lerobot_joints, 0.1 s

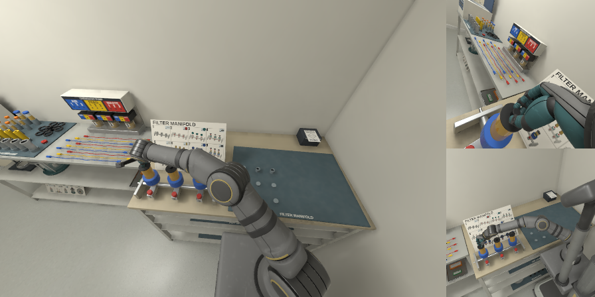R joints -44 55 35 54 -53 43 60, 385 571 1015, -10 22 -97, 86 50 2, 11, tips 13 27 105, 18 52 106, 3 50 105. Torso joints 578. Base. Camera 19 169 1551, 68 8 -73, 11 -99 0
{"j1.pos": -44.3, "j2.pos": 54.8, "j3.pos": 34.8, "j4.pos": 54.3, "j5.pos": -52.6, "j6.pos": 43.0, "j7.pos": 59.5, "grip.pos": 14, "thumb_x.pos": 12.8, "thumb_y.pos": 27.3, "thumb_z.pos": 104.7, "index_x.pos": 17.8, "index_y.pos": 51.8, "index_z.pos": 105.7, "middle_x.pos": 3.0, "middle_y.pos": 50.1, "middle_z.pos": 105.3, "t1.pos": 578.2, "forward.pos": 0.0, "left.pos": 0.0, "turn_left.pos": 0.0}

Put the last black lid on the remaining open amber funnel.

{"j1.pos": -44.3, "j2.pos": 54.8, "j3.pos": 34.9, "j4.pos": 54.1, "j5.pos": -52.4, "j6.pos": 43.3, "j7.pos": 59.3, "grip.pos": 16, "thumb_x.pos": 12.7, "thumb_y.pos": 25.8, "thumb_z.pos": 104.7, "index_x.pos": 17.7, "index_y.pos": 53.3, "index_z.pos": 105.6, "middle_x.pos": 3.0, "middle_y.pos": 51.6, "middle_z.pos": 105.3, "t1.pos": 578.1, "forward.pos": 0.0, "left.pos": 0.0, "turn_left.pos": 0.0}
